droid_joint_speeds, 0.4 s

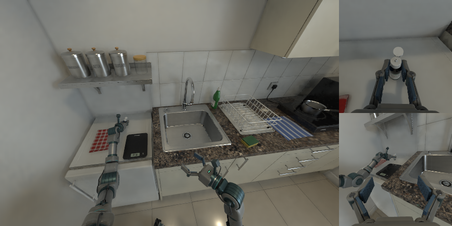R joints 28 8 -20 136 -128 67 -1, 431 38 210, 44 89 -7, 88 -45 -16, 96. L joints 44 32 18 62 -152 45 -17, 692 652 39, 86 29 -42, 31 -95 0, 25. Torso joints 290. Base. Head 19 39. Camera 123 32 755, 73 26 -64, 33 -94 0

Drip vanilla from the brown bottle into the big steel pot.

[0.00, 0.00, 0.00, 0.00, 0.00, 0.00, 0.00, 0.00, -0.06, 0.01, 0.11, 0.46, -0.10, 0.38, 0.15, 0.80, 0.000, 0.000, 0.000, 0.000, 0.00, 0.00]
